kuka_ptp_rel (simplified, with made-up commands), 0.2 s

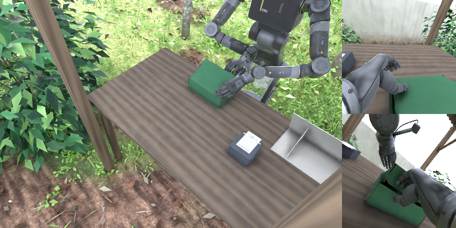R joints 39 16 -97 104 -45 -98 96, 411 6 899, 71 -5 -70, 70 -5 71, 33, tips 15 23 124, 21 71 126, 3 70 125, -12 71 122, -28 73 109. L joints 49 33 -69 90 23 -30 91, 565 26 930, 18 -69 -70, -98 -11 -14, 53, tips 17 -15 124, 21 -83 125, 4 -83 125, -12 -84 122, -27 -85 109. Torso joints 376. Base. Camera 1472 490 1898, -46 -43 -77, -68 74 -1

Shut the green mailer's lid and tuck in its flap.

R: PTP_REL {A1 -0.60, A2 -0.12, A3 -0.07, A4 -0.44, A5 -0.13, A6 0.11, A7 0.42}
R: GRIP(34.4)
L: PTP_REL {A1 -2.59, A2 -0.28, A3 1.74, A4 0.88, A5 -4.83, A6 -0.03, A7 0.89}
L: GRIP(61.7)
L: SET_thumb({thumb_x -0.7, thumb_y 2.0, thumb_z 0.0})
